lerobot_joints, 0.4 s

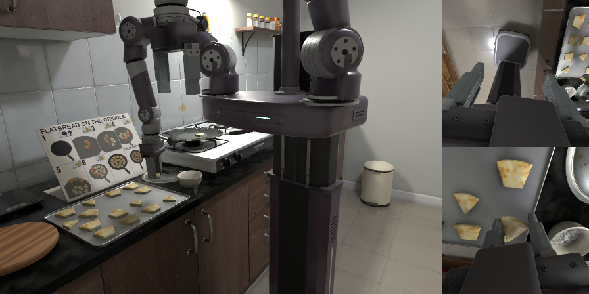R joints 60 46 34 111 -2 -12 0, 193 -414 89, 1 0 -100, -84 -54 -1, 39. L joints -32 10 6 111 0 53 32, 351 6 425, 0 0 -100, 0 -100 0, 94. Torso joints 881. Base. Camera 709 532 464, -64 -72 -26, -74 67 -4
{"right_j1.pos": 59.7, "right_j2.pos": 46.4, "right_j3.pos": 34.3, "right_j4.pos": 110.6, "right_j5.pos": -1.8, "right_j6.pos": -11.8, "right_j7.pos": -0.5, "right_grip.pos": 42, "left_j1.pos": -32.1, "left_j2.pos": 9.9, "left_j3.pos": 6.3, "left_j4.pos": 110.7, "left_j5.pos": 0.0, "left_j6.pos": 53.2, "left_j7.pos": 32.1, "left_grip.pos": 100, "t1.pos": 881.1, "forward.pos": 0.0, "left.pos": 0.0, "turn_left.pos": 0.0}

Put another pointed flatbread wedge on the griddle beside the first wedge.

{"right_j1.pos": 69.6, "right_j2.pos": 31.5, "right_j3.pos": 30.3, "right_j4.pos": 120.2, "right_j5.pos": -2.3, "right_j6.pos": -1.8, "right_j7.pos": 7.8, "right_grip.pos": 37, "left_j1.pos": -32.2, "left_j2.pos": 9.9, "left_j3.pos": 6.3, "left_j4.pos": 110.7, "left_j5.pos": 0.0, "left_j6.pos": 53.2, "left_j7.pos": 32.2, "left_grip.pos": 100, "t1.pos": 881.0, "forward.pos": 0.0, "left.pos": -0.3, "turn_left.pos": 0.0}
